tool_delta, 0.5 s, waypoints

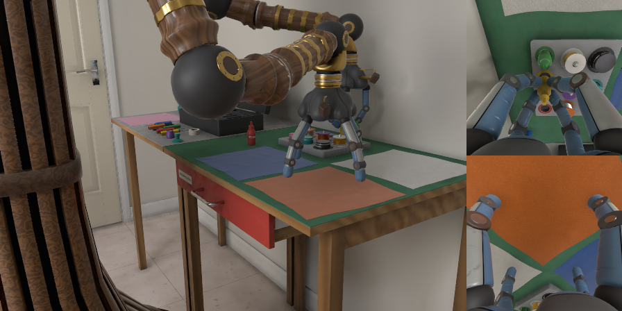R 211 276 936, 0 100 0, -49 0 87, 195, tips 0 -110 179, 109 0 179, 0 109 179, -109 0 179. L 339 243 1252, -1 100 0, -27 0 -96, 21, tips 0 20 178, 20 1 178, 0 -20 178, -20 0 178. Base. Camera 1134, -1 26 97, 100 3 0

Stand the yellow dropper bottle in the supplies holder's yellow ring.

R500500500500500500500 L500500501500501500485t500495497i492499495m500508496r507501496 B500500500
